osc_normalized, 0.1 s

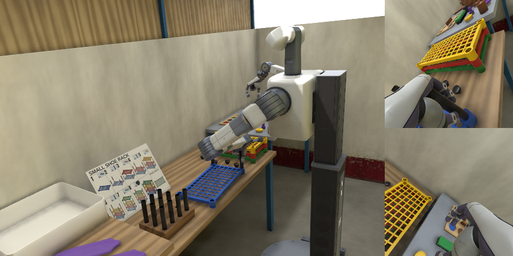R 529 -599 392, 0 0 -100, 100 2 0, 60, tips 15 9 124, 24 84 125, 6 84 125, -10 40 66, -21 39 60. L 409 -152 103, 12 -12 -99, -69 71 -17, 15, tips 15 -30 125, 24 -60 126, 7 -60 126, -10 -42 56, -22 -42 51. Base. Camera -390 1325 848, 59 -75 -30, -80 -59 -10

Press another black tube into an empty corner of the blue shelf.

[0.020, 0.040, -0.056, 0.000, 0.000, 0.000, -0.40, 0.000, -0.038, 0.000, 0.000, 0.032, 0.001, 0.007, 0.032, 0.001, 0.000, 0.000, 0.000, 0.000, 0.000, 0.000, 0.001, 0.001, -0.013, 0.000, 0.000, 0.000, 1.00, 0.001, 0.024, 0.007, 0.004, -0.007, 0.002, -0.003, -0.012, 0.002, 0.001, -0.006, 0.000, 0.000, 0.000, 0.000, 0.000, 0.000, 0.000]
